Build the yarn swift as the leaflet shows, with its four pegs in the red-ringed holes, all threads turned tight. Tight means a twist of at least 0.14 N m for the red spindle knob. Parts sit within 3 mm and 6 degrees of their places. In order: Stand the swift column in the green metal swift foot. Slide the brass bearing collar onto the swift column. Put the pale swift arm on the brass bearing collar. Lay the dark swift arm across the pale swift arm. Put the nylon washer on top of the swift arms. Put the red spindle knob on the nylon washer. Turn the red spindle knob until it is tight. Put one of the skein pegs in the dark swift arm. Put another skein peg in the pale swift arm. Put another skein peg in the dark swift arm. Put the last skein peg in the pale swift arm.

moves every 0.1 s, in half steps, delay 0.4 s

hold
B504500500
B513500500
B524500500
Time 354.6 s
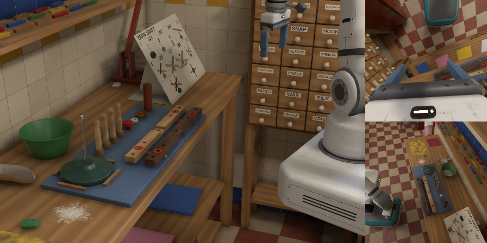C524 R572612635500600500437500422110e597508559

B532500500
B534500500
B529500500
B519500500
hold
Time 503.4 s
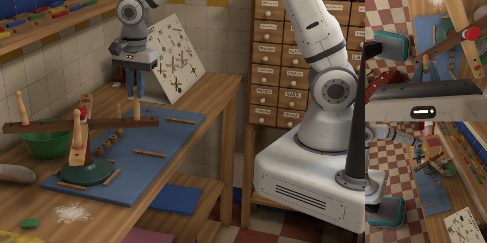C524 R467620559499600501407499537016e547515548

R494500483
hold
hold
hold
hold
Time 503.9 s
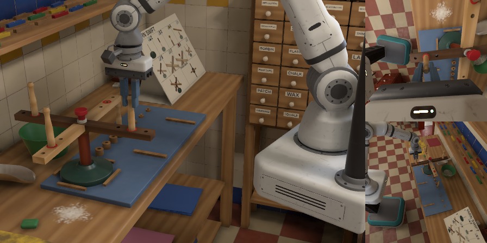C524 R465620547499600500407499537016e546515544

R500498500500500500522
hold
hold
hold
hold
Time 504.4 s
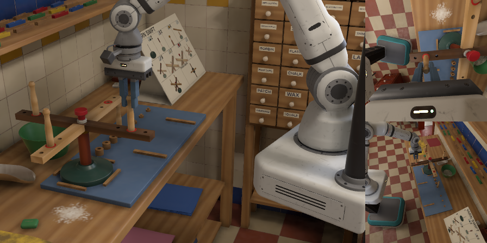C524 R465620547499600500407499537016e545515544

hold
hold
R500488500
R501470501
R500450506
R498438514
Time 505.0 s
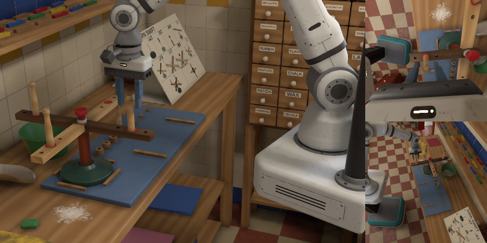C524 R465620547499600500407499537038e546515544

R492448531
R487468548
R482498568
R480520583
R477534591501500499500
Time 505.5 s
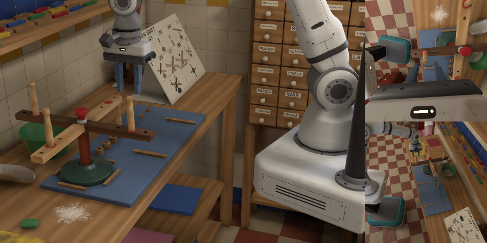C524 R464608550499600500407499537038e550513545

R476538596
R476540596
R477540597500500500500
R477540597
R476540596
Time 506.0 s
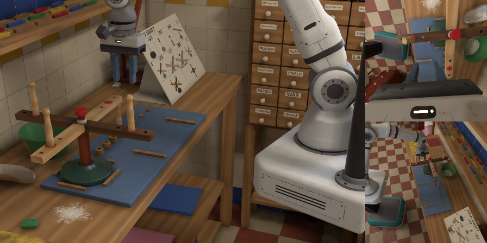C524 R459613572500600500407500537038e542518553

R476540596
R477540594
R479540595
R477540594
R480548580
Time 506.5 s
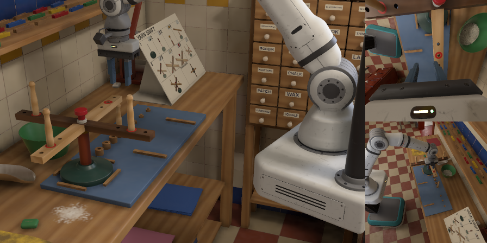C524 R453624597500600500407500537038e531528566

R485558563
R491556536
R496544516
R499524501
hold
